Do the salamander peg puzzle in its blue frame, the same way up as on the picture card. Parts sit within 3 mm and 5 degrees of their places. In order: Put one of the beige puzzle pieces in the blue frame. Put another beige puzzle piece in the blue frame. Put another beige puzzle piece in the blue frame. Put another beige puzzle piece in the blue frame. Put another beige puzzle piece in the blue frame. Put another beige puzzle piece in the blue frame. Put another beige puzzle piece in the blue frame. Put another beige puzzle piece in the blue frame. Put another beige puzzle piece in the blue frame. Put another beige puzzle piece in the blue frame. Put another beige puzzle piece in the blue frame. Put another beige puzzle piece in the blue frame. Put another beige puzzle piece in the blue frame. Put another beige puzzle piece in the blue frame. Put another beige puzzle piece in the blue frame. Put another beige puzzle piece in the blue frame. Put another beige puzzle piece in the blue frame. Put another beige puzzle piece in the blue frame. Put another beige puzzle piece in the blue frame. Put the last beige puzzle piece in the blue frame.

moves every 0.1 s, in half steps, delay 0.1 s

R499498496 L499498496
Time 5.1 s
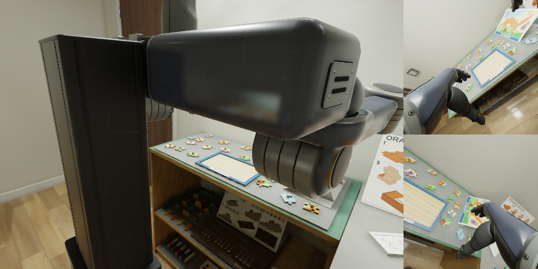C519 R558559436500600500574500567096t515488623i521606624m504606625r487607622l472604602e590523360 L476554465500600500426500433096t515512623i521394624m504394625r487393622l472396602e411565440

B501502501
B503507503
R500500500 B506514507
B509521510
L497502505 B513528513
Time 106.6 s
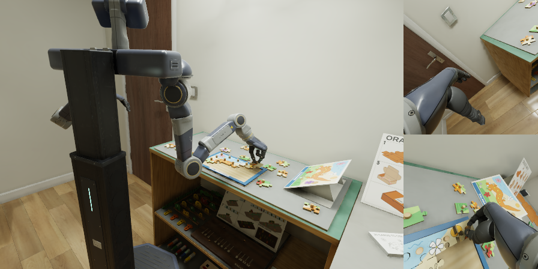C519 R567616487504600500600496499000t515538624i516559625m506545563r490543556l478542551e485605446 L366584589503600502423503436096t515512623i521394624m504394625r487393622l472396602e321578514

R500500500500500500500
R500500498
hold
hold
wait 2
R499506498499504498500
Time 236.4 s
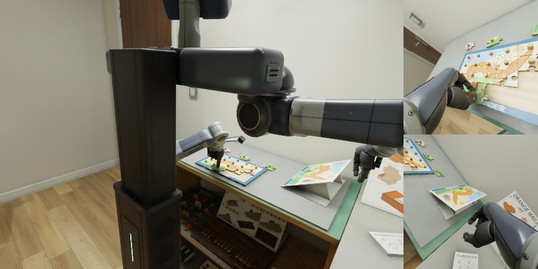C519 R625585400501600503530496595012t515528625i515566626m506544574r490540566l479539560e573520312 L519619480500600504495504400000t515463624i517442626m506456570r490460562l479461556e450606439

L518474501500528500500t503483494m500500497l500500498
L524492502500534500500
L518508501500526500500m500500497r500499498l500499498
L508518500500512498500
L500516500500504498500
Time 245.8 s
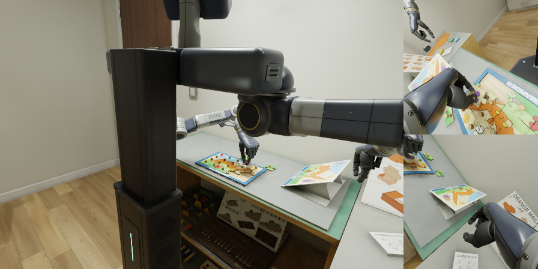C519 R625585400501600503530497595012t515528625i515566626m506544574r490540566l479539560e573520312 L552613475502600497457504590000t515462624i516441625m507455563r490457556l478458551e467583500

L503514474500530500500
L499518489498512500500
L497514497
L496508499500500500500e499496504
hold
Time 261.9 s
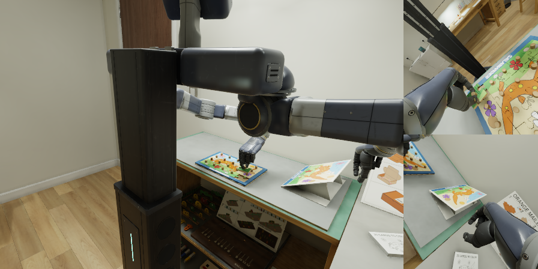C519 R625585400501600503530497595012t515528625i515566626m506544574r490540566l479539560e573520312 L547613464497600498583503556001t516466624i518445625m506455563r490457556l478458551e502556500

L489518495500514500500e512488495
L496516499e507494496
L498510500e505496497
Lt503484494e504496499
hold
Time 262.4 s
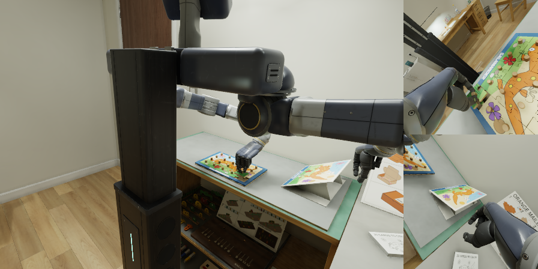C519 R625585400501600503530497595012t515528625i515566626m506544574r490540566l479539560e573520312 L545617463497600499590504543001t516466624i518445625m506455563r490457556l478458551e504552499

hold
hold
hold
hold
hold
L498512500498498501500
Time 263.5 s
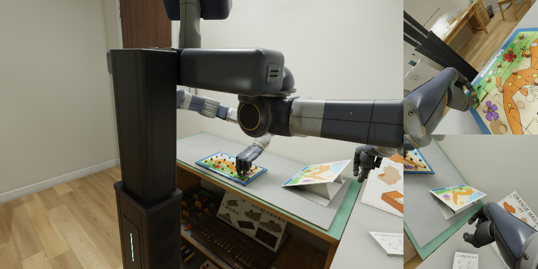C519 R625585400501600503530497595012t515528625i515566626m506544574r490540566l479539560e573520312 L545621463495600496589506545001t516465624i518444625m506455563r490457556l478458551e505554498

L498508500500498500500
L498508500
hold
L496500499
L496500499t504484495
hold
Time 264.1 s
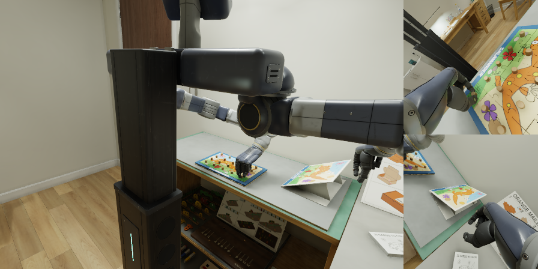C519 R625585400501600503530497595012t515528625i515566626m506544574r490540566l479539560e573520312 L545623462495600496589506545001t516466624i518445625m506455563r490457556l478458551e505555498

Lt503488496i501512496
Lt501496499i500504499
L498498501t500501500i500499500
L498496500t500502500i500498500
L498494500t500503500i500497500
L496488499t500504500i500496500
L496480501500498500500t500505500i499493500m500502503r500501502l500500502
L493462504500494500500t499503500m500501507r500502506l501502505e492480515
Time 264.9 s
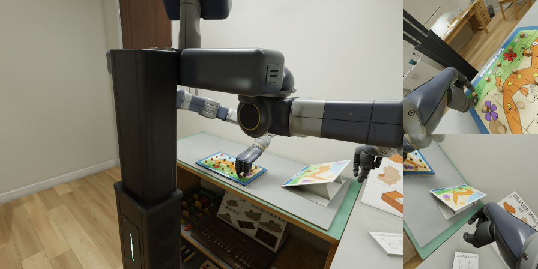C519 R625585400501600503530497595012t515528625i515566626m506544574r490540566l479539560e573520312 L545622462495600496589506545006t516469624i517441626m506455563r490457556l478458551e505554498

L487450511500488498500i498496499m500501509r500501505l500501503e481474526
L473452526500472498500r500501503l501502505
L459462541500454500500i499499500m500499505r500502504l500501504
L450472551498442500500m500500502
L444478556500436500500m500500502e392504551
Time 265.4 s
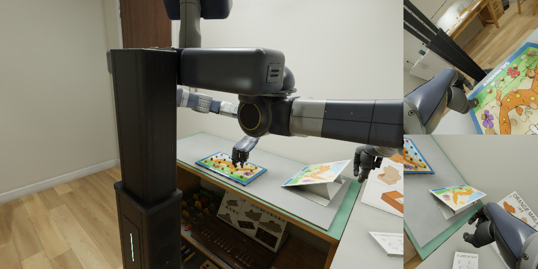C519 R625585400501600503530496595012t515528625i515566626m506544574r490540566l479539560e573520312 L540611468497600496577505564012t515472624i516435625m506457572r490459562l479461557e494551508

L444480556500434502500m500500501r500500502l501500501e384498542
L444480556500436500500
L444478556500436500500r500499501
L444478556500434500500r500499501
L444480556500434500500e381498496
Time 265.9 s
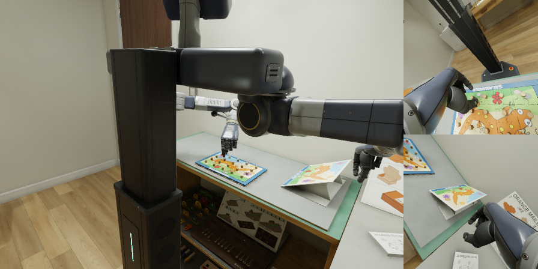C519 R625585400501600503530496595012t515528625i515566626m506544574r490540566l479539560e573520312 L527605482500600495532505595012t515472624i515434626m506457574r490461565l479461559e461552518

L444480556500436500500
L444480556500436502500
L444480556500436502500e395500467
L444478556500434500500e401494460
L444478556500434500500e407496453
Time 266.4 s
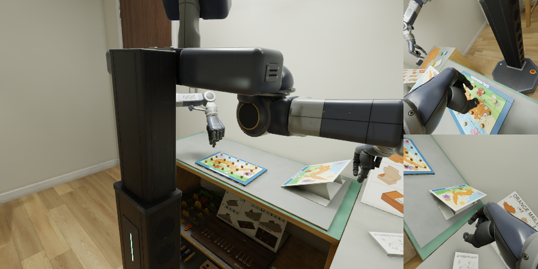C519 R625585400501600503530496595012t515528625i515566626m506544574r490540566l479539560e573520312 L511599499502600496463505593012t515472624i515434626m506457574r490460566l479461559e429552513

L445480554500436500500e416496449
L445480554500436500500e425492448
L446478556502436500500e433490448
L446478556501436502500e441490448
L447480554500436502500e447490447
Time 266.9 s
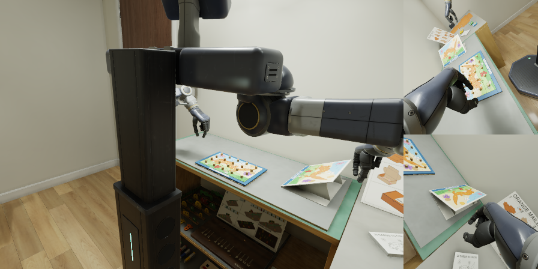C519 R625585400501600503530497595012t515528625i515566626m506544574r490540566l479539560e573520312 L497594514504600497419505558012t515472624i515434626m506457574r490460566l479461559e406551498

L445480554500434500500e452486446
L445480554500434500500e457484450
L447478554500436500500e466482456
L450480551500440500500e471478461
L455482546500446500500
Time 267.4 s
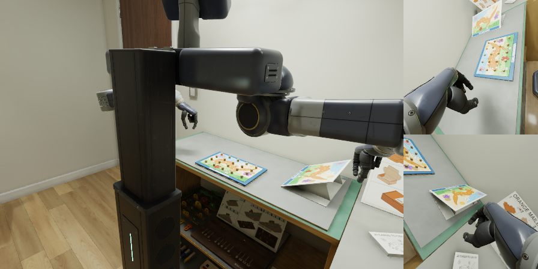C519 R625585400501600503530497595012t515528625i515566626m506544574r490540566l479539560e573520312 L481588531504600500400504493012t515472624i515434626m506457574r490460566l479461559e393547484

L467488531500460500500
L481492518502476500500
L492496508
L498498501500498500500
hold
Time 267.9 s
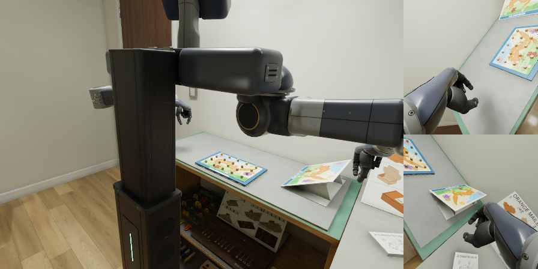C519 R625585400501600503530497595012t515528625i515566626m506544574r490540566l479539560e573520312 L474585539504600501408504462012t515472624i515434626m506457574r490460566l479461559e390543479

hold
hold
hold
L499500496
hold
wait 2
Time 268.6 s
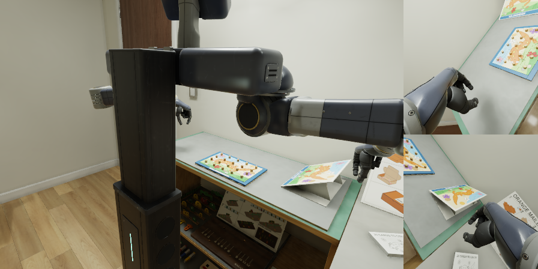C519 R625585400501600503530497595012t515528625i515566626m506544574r490540566l479539560e573520312 L474585539504600501408504462012t515472624i515434626m506457574r490460566l479461559e390543479

L499498498
hold
hold
hold
hold
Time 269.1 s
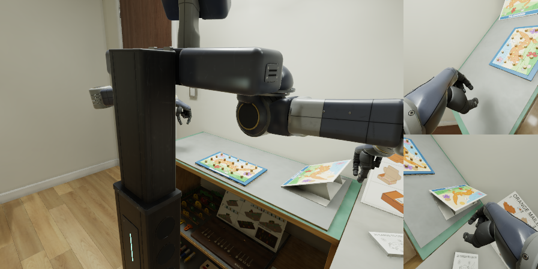C519 R625585400501600503530497595012t515528625i515566626m506544574r490540566l479539560e573520312 L474585539504600501408504462012t515472624i515434626m506457574r490460566l479461559e390543479

done
